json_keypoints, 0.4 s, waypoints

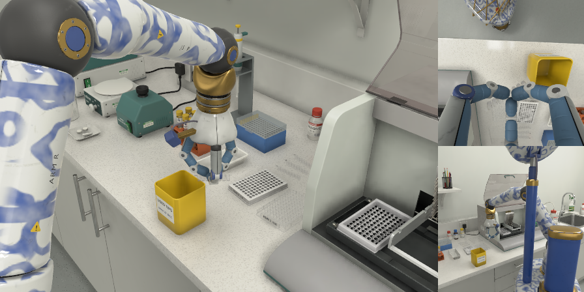R 236 438 172, -6 -1 -100, -30 95 0, 6, tips 0 -11 132, 8 5 130, -11 7 132. Camera 329 -281 674, -9 85 -51, 100 10 -1
{"arm": {"points": [242.7, 439.8, 292.2, 239.8, 425.5, 172.3, 232.0, 450.5, 172.4], "thumb": [0.0, -10.8, 132.1], "index": [8.2, 4.9, 130.4], "middle": [-10.8, 6.9, 132.2]}}

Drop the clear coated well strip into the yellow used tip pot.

{"arm": {"points": [172.1, 496.5, 271.5, 176.0, 486.4, 151.4, 166.1, 506.2, 151.5], "thumb": [0.0, -8.9, 130.8], "index": [8.2, 4.8, 130.5], "middle": [-7.9, 4.0, 129.8]}}
